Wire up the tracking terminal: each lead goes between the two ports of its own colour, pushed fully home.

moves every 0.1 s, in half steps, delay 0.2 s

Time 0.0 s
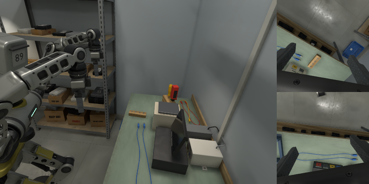C528 R442594386500600500476500597110e402560330 L439587464500600500476500597110e375561479

hold
R500494500 L500494500
R500480500e500482500 L500480500e500482500
R500464500e500464500 L500464500e500464500
R500454500e500456500 L500454500e500456498
R500454500e500458502 L500454500e502458498
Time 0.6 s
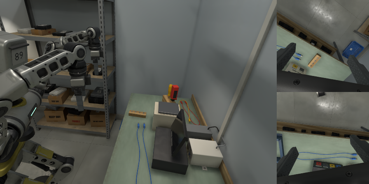C528 R442589386500600500476500597110e402557330 L439582464500600500476500597110e375557479

R500460500e500460500 L500460500e500460500
R500474500e500464496 L500474500e496462506
R500490500
hold
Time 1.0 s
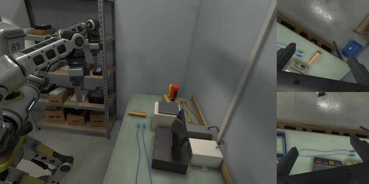C528 R442581386500600500476500597110e402548330 L439574464500600500476500597110e375548479

hold
L500498500
R500498500
B502500501
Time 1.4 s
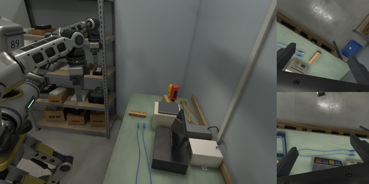C528 R442581386500600500476500597110e402547330 L439574464500600500476500597110e375547479

B510500503
B524500507
B538500511
B549501514
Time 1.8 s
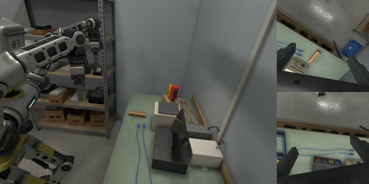C528 R446580388501600500475500597110e408547332 L443573466501600500475500597110e378547481

B556501516
B559501517
B556501517
B550501515
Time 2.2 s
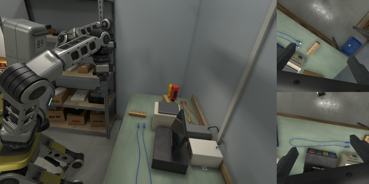C528 R470581400500600500471500596110e433547341 L463574477500600500471500596110e397547489

B540500512
B527500508
B512500504
hold
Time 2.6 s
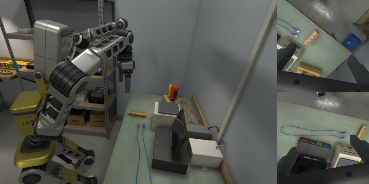C528 R488581409500600500467500594110e453547349 L478574487500600500467500594110e412547495

hold
B501500500
B504500501
B505500502
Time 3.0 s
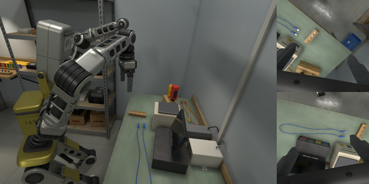C528 R488581409500600500467500594110e454547350 L477574487500600500467500594110e412547495

B505500502
B506500501
B507500501
B507500502
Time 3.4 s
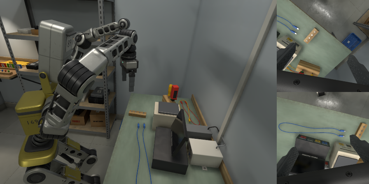C528 R490581410500600500467500594110e456547350 L479574488500600500467500594110e413547496

B508500503
B508500503
B509500503
B510500503
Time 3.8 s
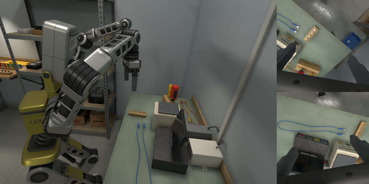C528 R493581412500600500466500594110e460547352 L482574490500600500466500594110e416547498

B510500503
B510500503
B510500503
B510500503
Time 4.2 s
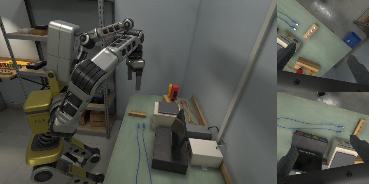C528 R497581415500600500465500594110e465547354 L486574492500600500465500594110e420547499

B511500503
B511500503
B511500503
B510500503
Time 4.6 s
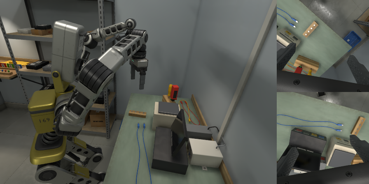C528 R501581417500600500464500593110e468547356 L489574494500600500464500593110e422547501

B510500503
B510500503
B510500503
B509500503
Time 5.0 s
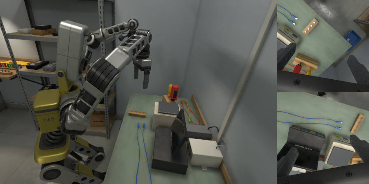C528 R506581420500600500463500593110e473547358 L492574497500600500463500593110e426547503

B508500502
B508500502
B507500502
B506500502
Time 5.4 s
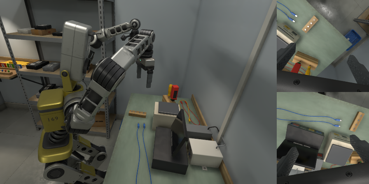C528 R510581422500600500463500593110e478547361 L496574499500600500463500593110e430547505

B506500502
B505500501
B504500501
B503500501
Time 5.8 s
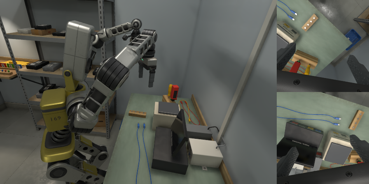C528 R512581424500600500462500593110e481547362 L497574500500600500462500593110e431547505

hold
B501500500
hold
hold
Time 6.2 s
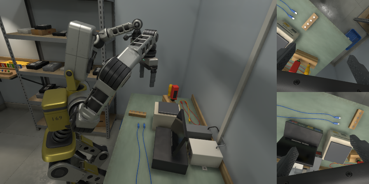C528 R513581424500600500462500593110e482547363 L498574501500600500462500592110e432547506

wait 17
E498512
E492539
E486570
E482594
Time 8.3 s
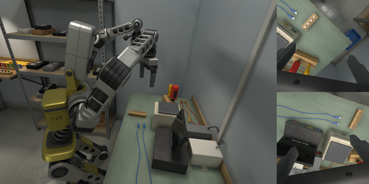C528 R513581424500600500462500593110e482547363 L498574501500600500462500592110e432547506

E481598
E484580
E490549
hold
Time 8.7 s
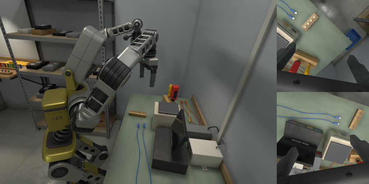C528 R513581424500600500462500593110e482547363 L498574501500600500462500592110e432547506

hold
hold
hold
hold
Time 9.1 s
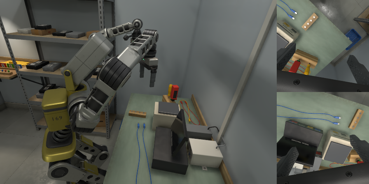C528 R513581424500600500462500593110e482547363 L498574501500600500462500592110e432547506

hold
R510510476502506504490e518518474 L500526494498492500494e494506522
R524520448506512508473e528532446 L502556488496480498484e488516544
R538532424510518512500e534552422 L504584482494472496500e484524558
R544538408512522514482 L502600478494466496489e484526556
R548540398514524514500 L504608474492462496500e492530552
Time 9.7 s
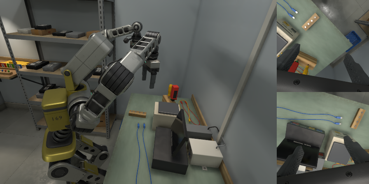C528 R516584417497600503468496595083e487554352 L499582499501600498453502588094e430550514

R548540398514524514482 L506608470492460494490e498530542
R548540400516522512500e510574426 L510606462492460494500e504522526
R550540400516522512483e510578434 L514602454494460494489e518522518
R550542398516524510500e500566444 L518596446494460492500
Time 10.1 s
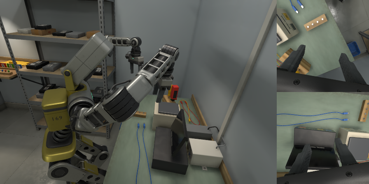C528 R527592395487598516486483598047e490568334 L500606493506600494430509571073e430556523

R550542402516524510484 L522594442494462492489
R552546406518522510500 L522588436496462492500
R558558414518522508493 L526584430496460492490
R562572430518524506500 L528580428496460490500
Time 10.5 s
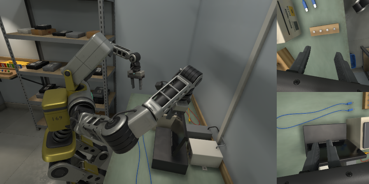C528 R538602373484594531505469595014e489582324 L504627481514599493413516547051e437558520

R566582448520524506495 L530578426496462490490e554492422
R566592468520522506500 L530578426498462492500
R564600486520520504500 L530578428498462492494
R562604504518520502500e528542512 L524574438498468492500
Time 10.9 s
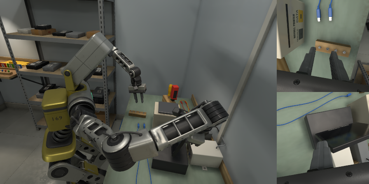C528 R551618359485586548523456587000e492591322 L510645465522598496405522520031e449557503

R562606516516520500500e530546516 L518568452500476492500e542526432
R556606524516516498500 L512556472500486494500e534530470
R548606532514514498500 L504542488498494498500e526528496
R536600542510510498500 L502522498e512516504
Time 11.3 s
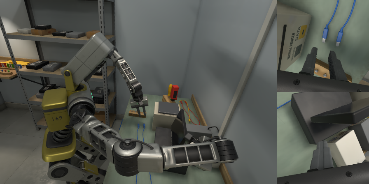C528 R565641360491579561536445576000e498600326 L515661452527596501404527500025e459563489

R522592546 Le504506502
R512572542502502500500
R506552532
R502534522
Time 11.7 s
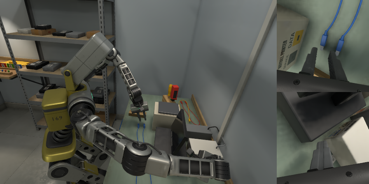C528 R571663368495575566540441570000e504607331 L515665452527596500404527498025e461565489

R500522516
R500512508
hold
hold
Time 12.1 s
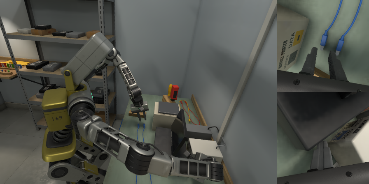C528 R572670373496575566540441570000e505610333 L515665452527596500404527498025e461565489

hold
L504508502
L508516502e512518504
L510526502502498500500e518528510
L510532502e522534512
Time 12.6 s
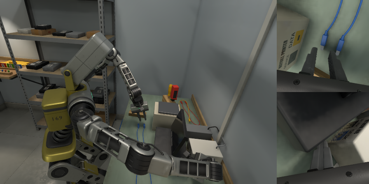C528 R572670373496575566540441570000e505610333 L516666452528596500404528498025e462566490

L508532500e518530510
L506526500e514524508
L504520500e510520508
L502512500e506514508
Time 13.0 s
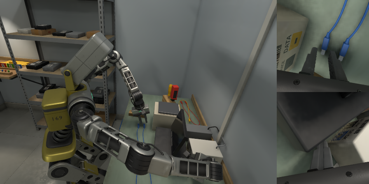C528 R572670373496575566540441570000e505609333 L518672452527596501404527497025e466573492

L500506500e502508506
hold
hold
L500502500500500500475
